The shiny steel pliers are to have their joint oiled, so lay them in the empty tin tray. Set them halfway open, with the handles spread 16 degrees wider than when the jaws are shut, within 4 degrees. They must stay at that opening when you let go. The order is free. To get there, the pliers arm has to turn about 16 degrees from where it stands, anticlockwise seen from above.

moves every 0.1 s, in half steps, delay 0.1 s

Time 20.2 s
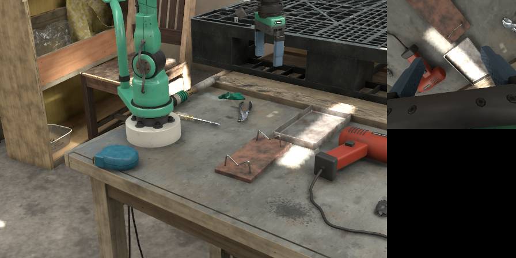C525 R545592546500600500464500593076

hold
R499506506500496500500
R498516518500492500494
R495528535500484500500
R491542549500476500490
R490552559500470500500
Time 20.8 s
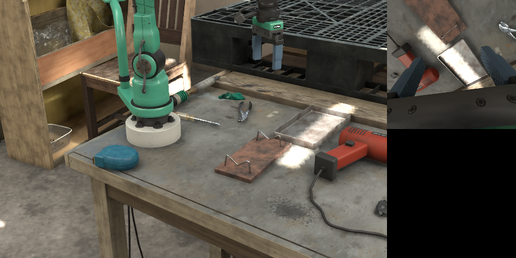C525 R544598553500600500453500588066

R490556565500466500495
R488556567500466500500
R488556567500466500496
R490556565500466502500
R490556567502466502495
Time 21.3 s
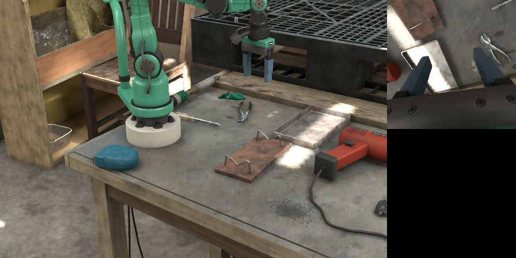C525 R541614571500600499428501569057

R488558567502466500500
R488558567500466500496
R488558567500466500500
R488560567502466500497
R490562561502470500500
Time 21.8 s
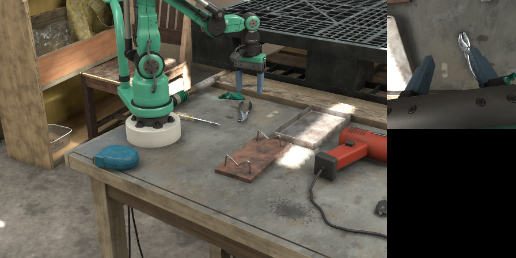C525 R538630590500600500409500542045

R493566551500476500500
R496560537500482500500
R496544522500488500500
R497524510
hold
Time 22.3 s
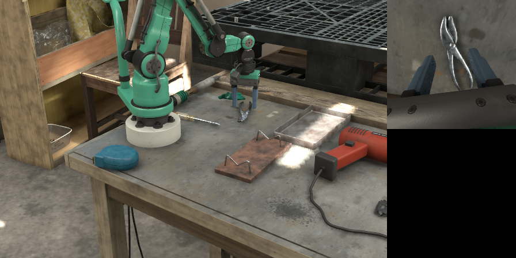C525 R537644599500600500404500528045

hold
hold
hold
R500512500
R500526498
R500528498
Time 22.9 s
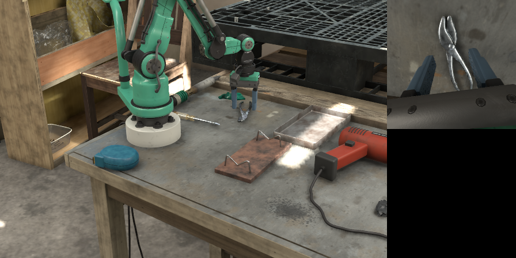C525 R537646599500600500404500528045

R500524500
R500514500
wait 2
R500500500500500500460
R500500500500500500460
R500500500500500500460
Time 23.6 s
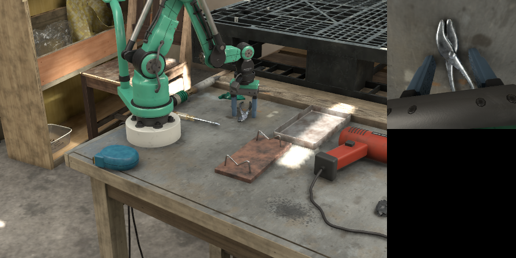C525 R537650599500600500404500528045

hold
R500500500500500500460
R500500500500500500477
hold
hold
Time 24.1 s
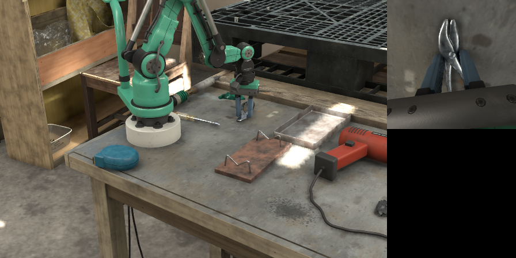C525 R537650599500600500404500528022

R502484500
R506466495500502500500
R521448484500508500500
R537438472500514500500
R556452458500520500500
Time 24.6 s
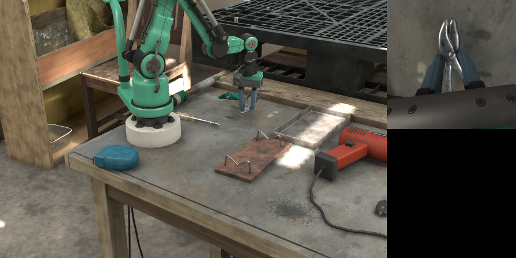C525 R541639595500600500406500534022

R571474447500526500500
R579488442500528500500
R579498440500528498500
R581502440500528498500
R583504440500530500500
